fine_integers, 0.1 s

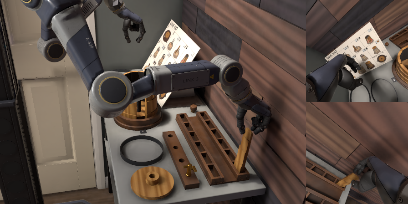R 619 -326 164, 0 0 -100, 100 0 0, 24, tips 15 27 125, 24 66 126, 6 66 125, -10 40 66, -21 39 60. L 378 271 251, 0 0 -100, -100 -9 0, 24, tips 15 -27 125, 24 -66 126, 6 -66 125, -10 -40 66, -22 -39 60. Base. Camera 149 -1027 703, 21 84 -50, 97 -23 3
61883,-32578,16442,-22224,-22174,-34,2358,1504,2741,12450,2370,6589,12581,618,6609,12505,-973,4021,6638,-2096,3873,5982,37845,27120,25102,-23125,21207,-1,2418,1497,-2705,12463,2358,-6627,12558,648,-6619,12542,-1000,-4018,6613,-2160,-3893,5953,0,0,0

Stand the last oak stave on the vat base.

61883,-32497,15300,-22306,-22115,65,1318,1504,3228,12449,2373,5895,12535,618,6128,12507,-979,3984,6598,-2073,3862,5986,37857,27126,25100,-23129,21208,-5,2443,1471,-2673,12459,2356,-6631,12557,646,-6622,12539,-1003,-4026,6619,-2119,-3942,5914,-17,-4,0
